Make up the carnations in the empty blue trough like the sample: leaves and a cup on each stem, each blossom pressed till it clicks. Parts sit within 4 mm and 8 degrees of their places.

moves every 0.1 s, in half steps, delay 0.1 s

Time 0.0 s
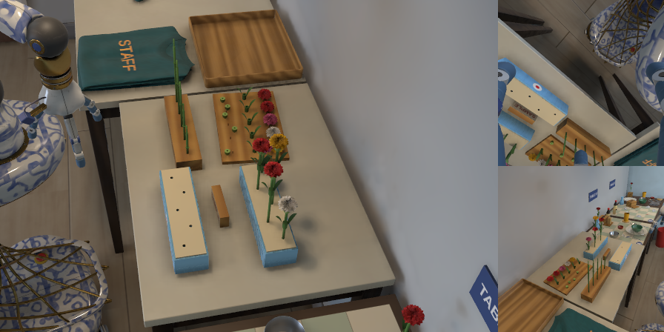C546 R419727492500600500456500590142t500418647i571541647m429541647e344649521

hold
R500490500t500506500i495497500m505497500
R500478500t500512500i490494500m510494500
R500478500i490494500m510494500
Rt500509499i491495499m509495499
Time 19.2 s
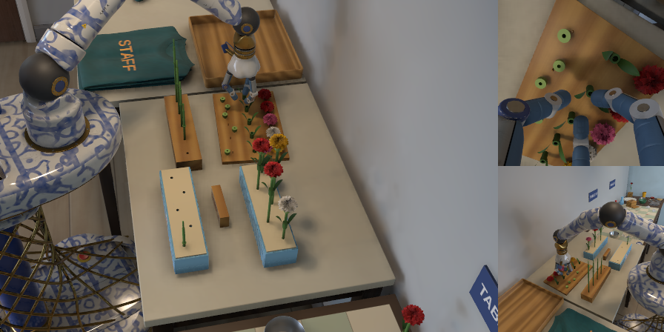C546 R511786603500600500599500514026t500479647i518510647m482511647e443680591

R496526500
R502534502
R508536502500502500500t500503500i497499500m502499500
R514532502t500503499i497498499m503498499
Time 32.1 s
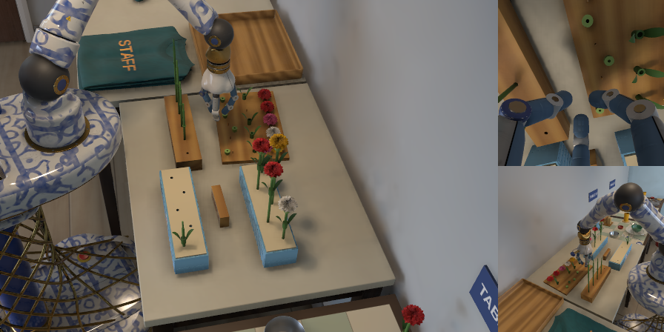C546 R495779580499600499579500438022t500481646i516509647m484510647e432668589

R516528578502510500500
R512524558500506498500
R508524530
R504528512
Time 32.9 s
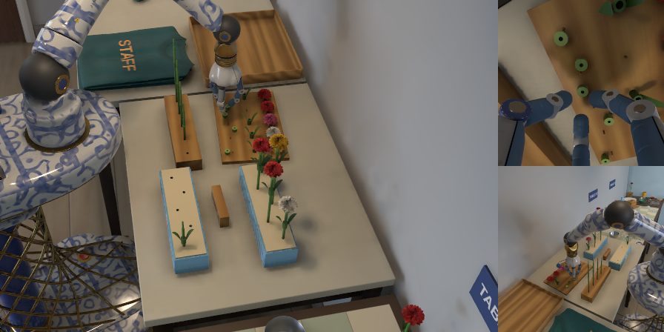C546 R498788596500600500574500432022t500481646i516509647m484510647e434676595

R502512500
R502526500e508518508
R502534500e510522510
R500534500e510520508
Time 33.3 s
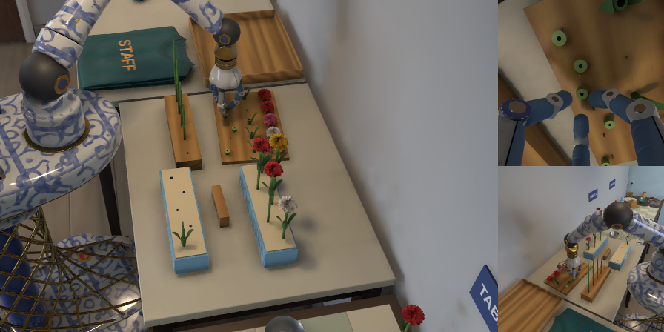C546 R499791595500600500574500432022t500481646i516509647m484510647e435678596

R500528500
R500520500t500502500i496498500m503498500
R500510500t500505500i495497500m505497500
Ri494497499
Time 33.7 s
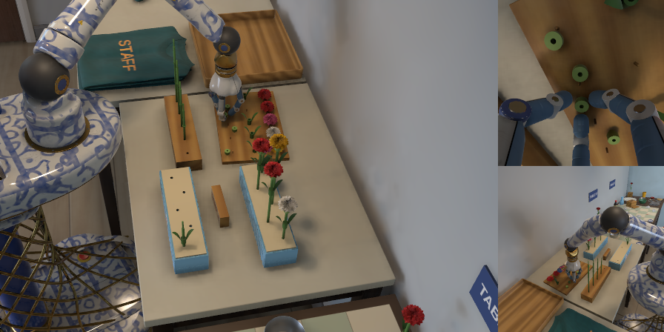C546 R499797596500600500574500432022t500481646i516509647m484510647e437682597

Rt500505500i494497499m505497499
R500500500t500505500i497498499m505497499
Rt500503499i496497498m505497498
Rt500503498i494496497m506497497
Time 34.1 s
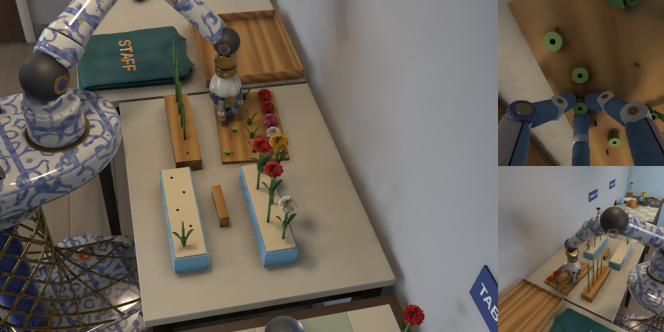C546 R499798596500600500574500432012t500486647i512507647m488507647e437682597

R500498500i494496496
R500486498i495497497m504498497
R498472492i495498497
R496462474
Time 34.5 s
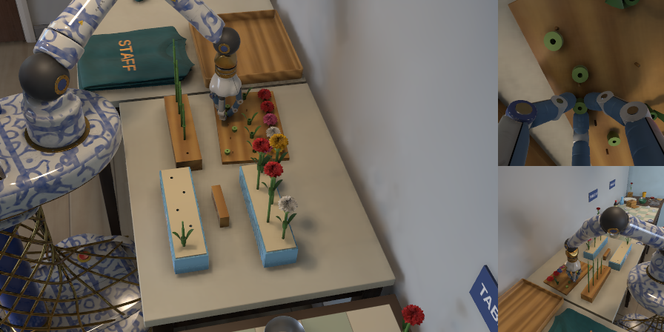C546 R499797595500600500574500432012t500485647i511506647m488507647e437681597

R492458454500502500500
R488456432
R486458414500502500500
R484460404500504500500i495497498m505497498
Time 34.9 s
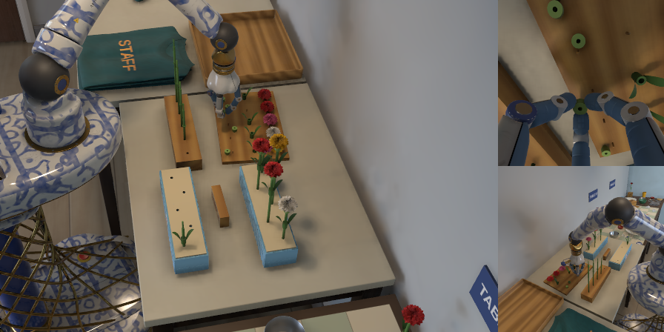C546 R497787584500600500573500432012t500485646i511506647m488507646e435670589

R484464404e498464462
R484466402498504502500e500468462
R484468402498506502500e502470458
R484468400e504470456
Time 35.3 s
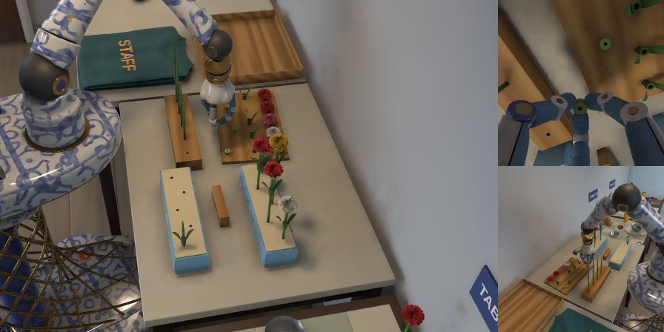C546 R494780566500600501571500430012t500485646i511506647m488507646e435664582

R482470400498504502500e504474456
R482472400498506502500e506476454
R484472400e506480456
R484472400500504500500e506482456
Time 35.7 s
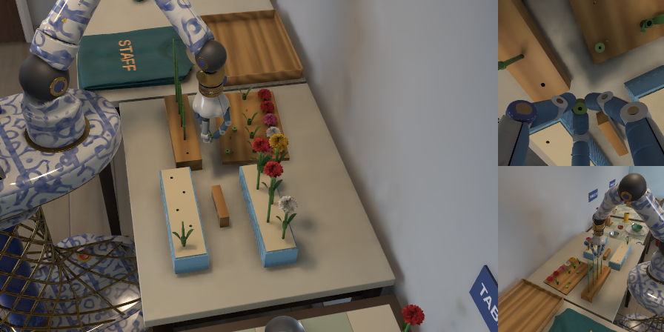C546 R491773544500600500569500427012t500485646i511506647m488507647e436658572

R484472402500504500500
R484472402498506500500
R484474400
R484476400498504500500
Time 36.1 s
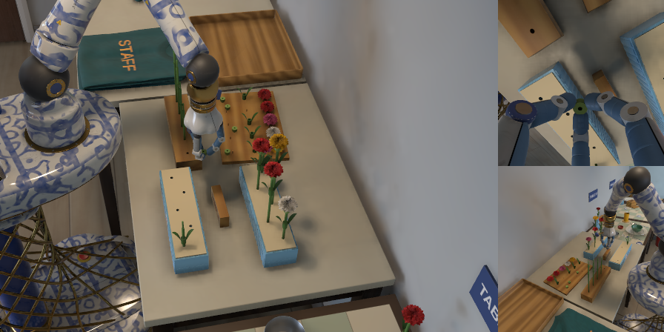C546 R487767520500600500566500425012t500485646i511506647m488507647e437653559

R484476398500504502500
R484474400500504502500
R482476400498504500500
R484478400498506500500e524508458
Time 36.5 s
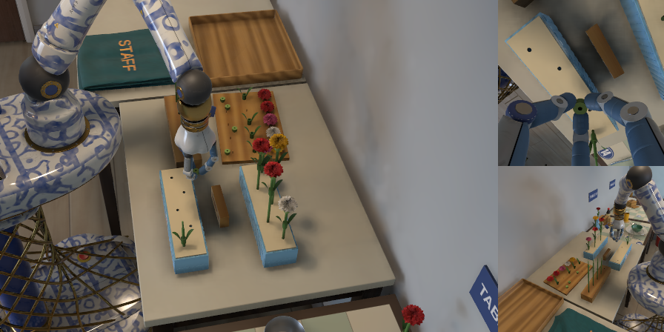C546 R484762501500600501564501423012t500485646i511506647m488507647e440653551

R484478400t500504498i495496497m505499498e528512456
R484482404498504500500e526514452
R486486412
R488494430
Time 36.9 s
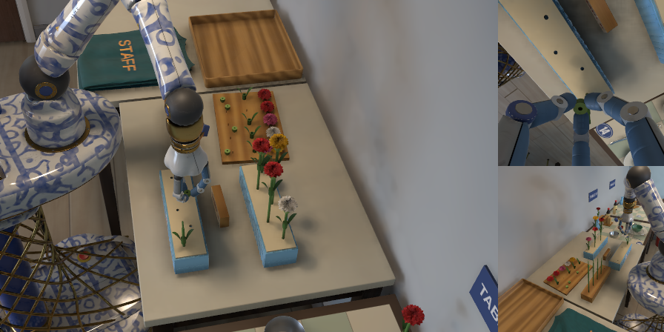C546 R480757477500600500561500421012t500486646i512506647m488507647e447656538

R492502450
R496514472i495497497m504497498
R498522490
R500516500
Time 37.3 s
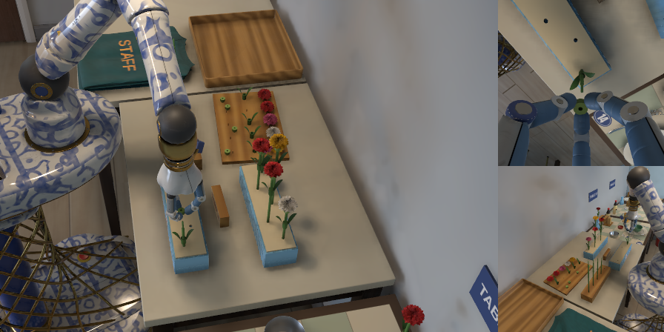C546 R479758468500600500561500421012t500486646i512506647m489508647e449658533

R500506502
hold
hold
R502502502
R502506502
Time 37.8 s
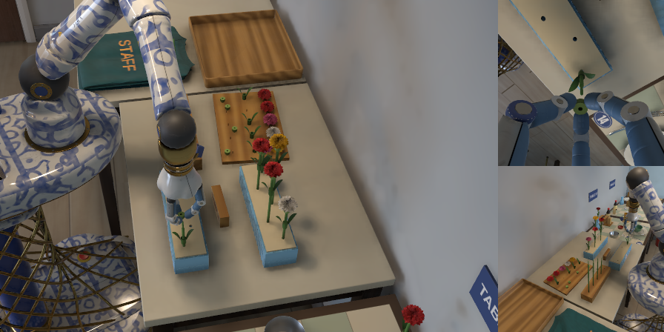C546 R479760468500600500561500421012t500486646i512506647m488507647e450658533

R502510504
R502510504
R502508502
R500508500
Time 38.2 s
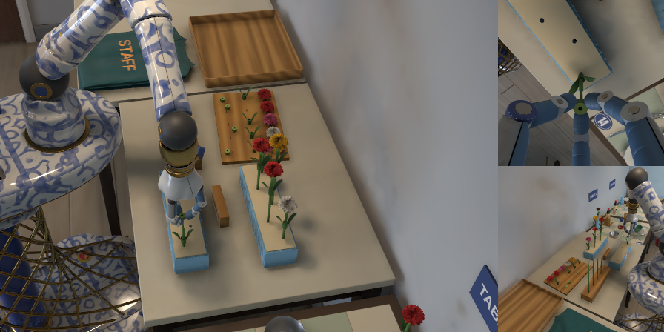C546 R479762468500600500561500421012t500486646i512506647m488507647e450659533

R500508496
R498506496
R498506498
R500508500
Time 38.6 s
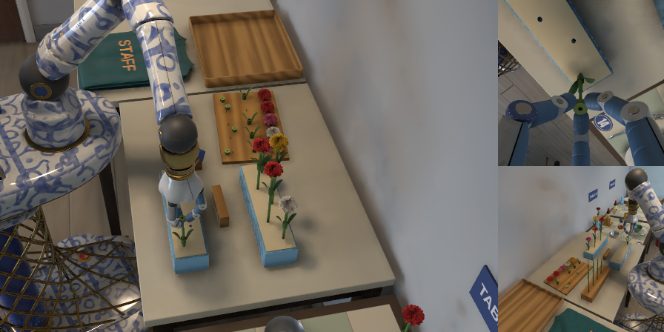C546 R479764468500600500561500421012t500486646i512506647m488507647e451660532

R502510502
R502512502i494498497
R500512500
R500510500500500502500
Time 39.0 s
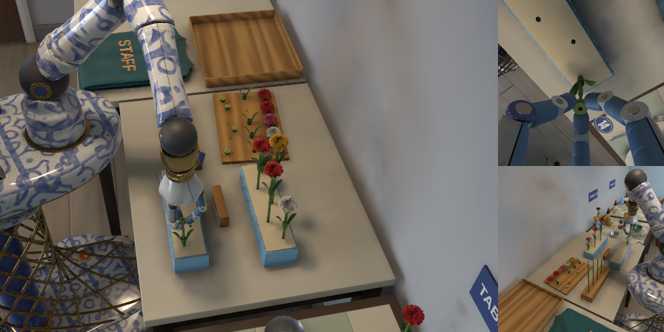C546 R479766468500600500561500421012t500486646i512506647m488507647e452661532

R500510500
R500510500
R500512500502500502500
R500510500
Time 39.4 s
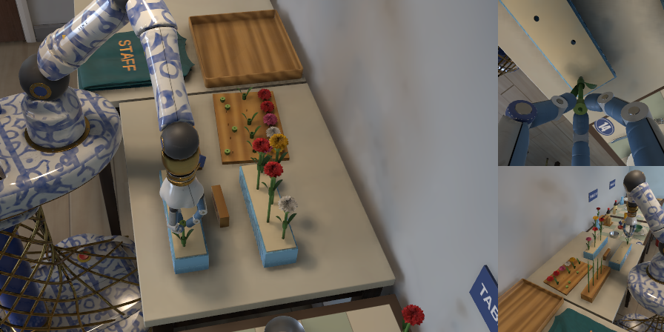C546 R479768468499600500561501421012t500486646i511507646m488507647e453662532

Ri496497498
hold
hold
hold
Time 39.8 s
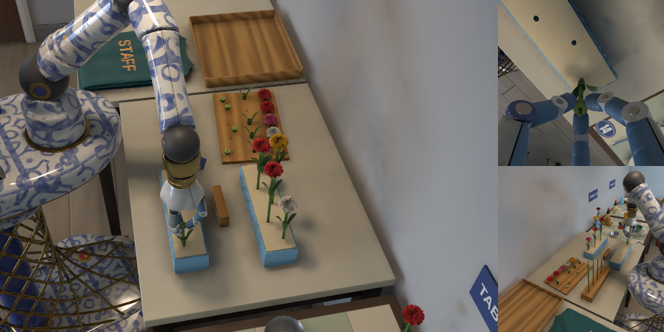C546 R479769468498600501561502421012t500486646i511507646m488507647e454663531

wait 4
Rt500502499i497498499m503499499
R500502500t500501500i499499500m501500500
Rt500499500i501500500m499500500
Rt500498500i501501500m498501500
Rt500498500i502501500m498501500
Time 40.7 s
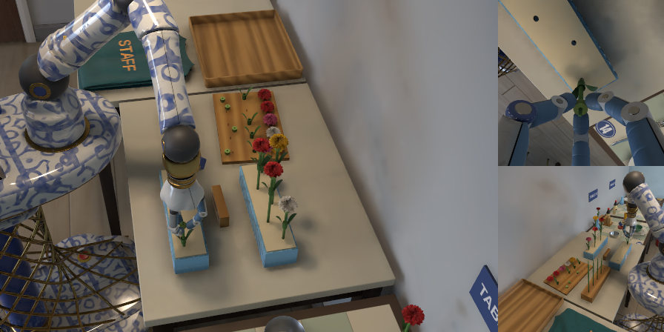C546 R479770468498600501561502421014t500485646i512507647m487507647e454663531

Rt500497500i502502500m498502500
Ri503502500m497502500
Ri503502500
R500496500t500499500i503501500
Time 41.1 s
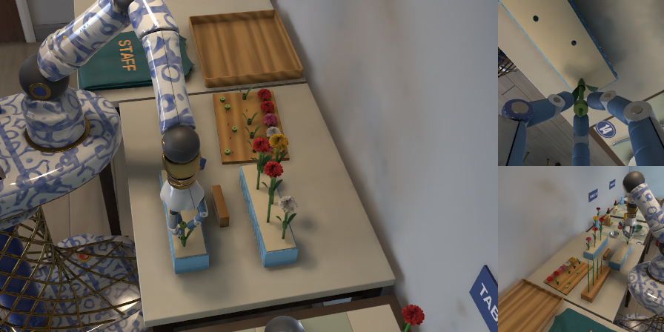C546 R479770468498600501561502421019t500482646i514509647m485509647e454663531

R500480500t500493500i507504500m494503500
R500462502t500488500i511506500m489506500
R500450512t500486500i512507500m488507500
R502448526
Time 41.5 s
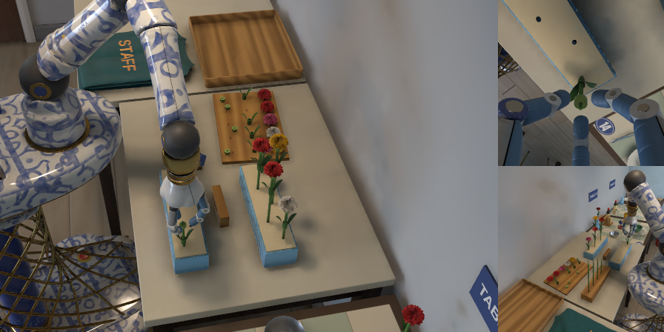C546 R479766468498600501561502421031t500476646i520512647m480512647e453661532

R510462550
R518476574
R526492594500500500500
R532502602
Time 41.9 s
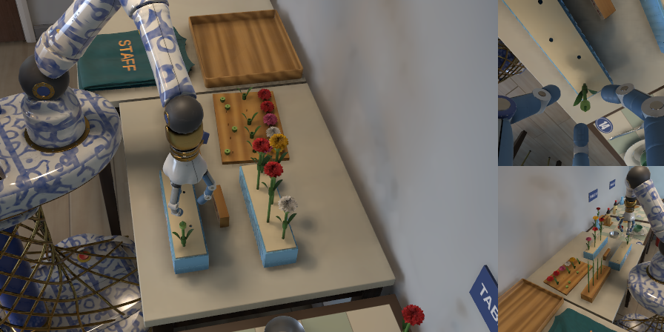C546 R482757481498600500561501421051t500466646i529517647m471517647e444654543

R536510604e486498558
R538514604e490504558
R540516602e492508554
R542516600e494510550
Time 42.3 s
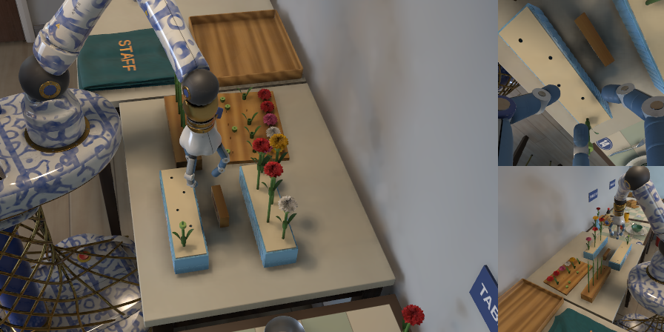C546 R489759503498600500561501421051t500466646i529517647m471517647e442655555

R544516600500500498500e498514548
R544518600e500516548
R544518600e504522546
R546518600
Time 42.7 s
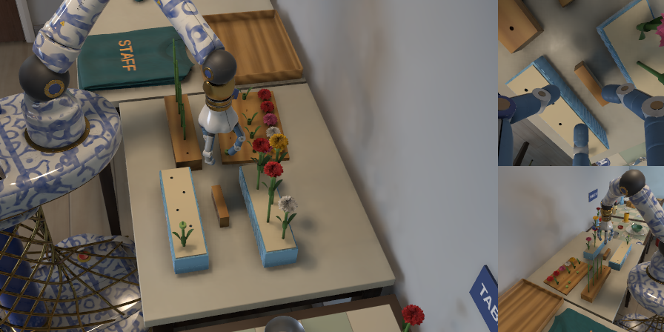C546 R499763525499600499561500421051t500466646i529517647m471517647e442659566

R548520598
R548520598
R548520598
R548522598
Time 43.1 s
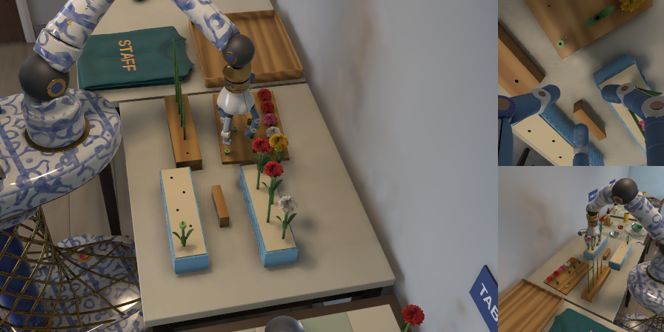C546 R509767547499600499561500421051t500466646i529517647m471517647e444666575

R550522596
R552522596e516548540
R552524594e518554538
R550526594500500496500
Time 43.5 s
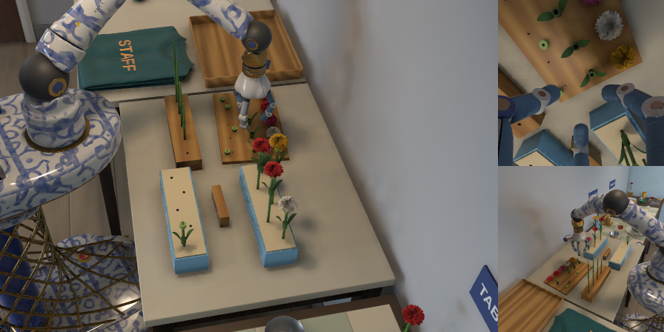C546 R518772565499600499561500421051t500466646i529517647m471517647e447674582

R550528590
R548530582
R540532564
R528532546
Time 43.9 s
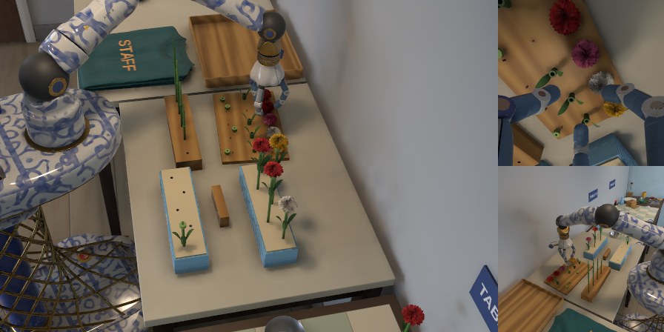C546 R529779587499600499561499421051t500466646i529517647m471517647e454689588

R516530524
R506528506
R502518498
R500506498
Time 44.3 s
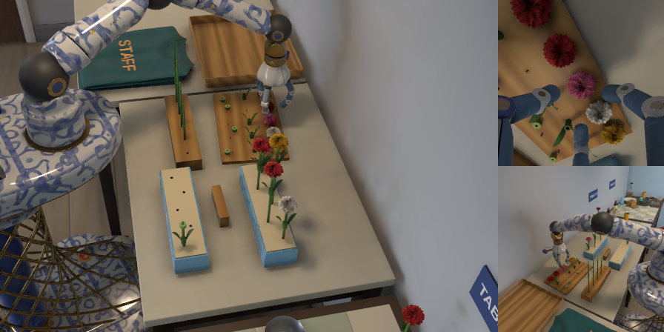C546 R532785591500600499561499421051t500466646i529517647m471517647e456694588

hold
hold
hold
R500514500
R500530500502500500500t500502501i498499500m502499500
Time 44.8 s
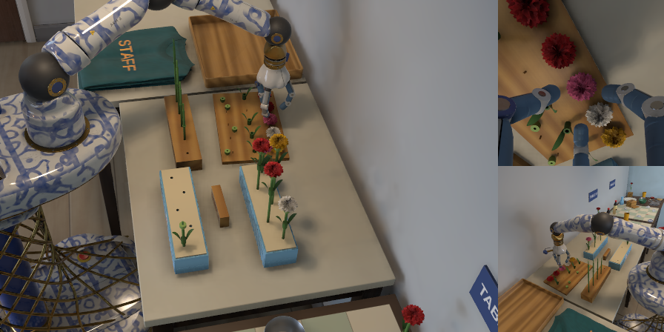C546 R532786591500600500561499421051t500466646i529517647m471517647e456695588

R502538500t500502500i496497499m504498499
R500538500t500505499i493495498m507496498
R500530500t500501500i499499500m501499500
R500520500t500502500i499499500m501499500
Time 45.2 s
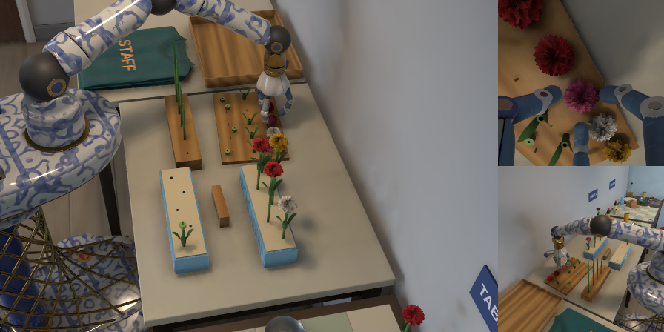C546 R532794591500600500561500421042t500470646i525514646m475514646e458699588

R500512500t500504501i497499501m502498501
Rt500505500
Rt500505500i496498500m504498500
Rt500502499i497498499m503499499
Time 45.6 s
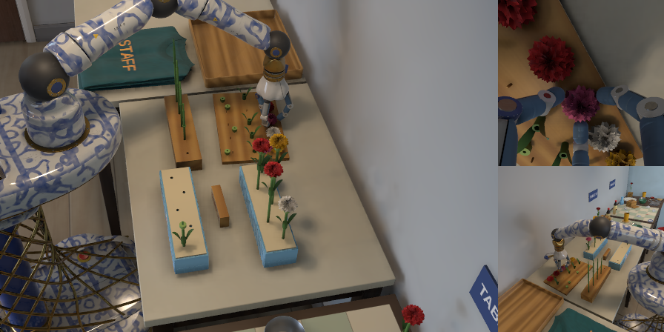C546 R532796591500600500561500421040t500472647i524514647m476514647e458699588

Rt500505498i493496497m507497497
hold
R500498500
R498482498
R496464494m505497498e490482504
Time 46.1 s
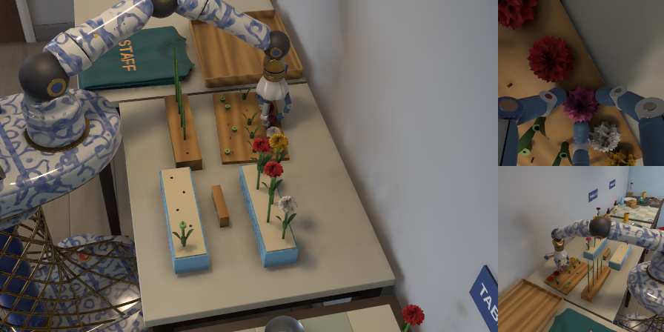C546 R532795591500600500561500421037t500473646i523513647m477513646e458698588

R486448478
R474440460
R462440438
R454444422
